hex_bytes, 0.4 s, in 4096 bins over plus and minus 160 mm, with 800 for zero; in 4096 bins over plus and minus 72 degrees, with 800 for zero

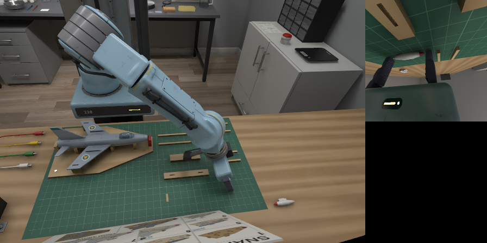R 161 565 383, 40 91 5, -13 0 99, 72. Base. Camera 583, 4 70 72, 100 -6 0

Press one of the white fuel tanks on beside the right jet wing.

8017F281F80C8067FB11C800800800
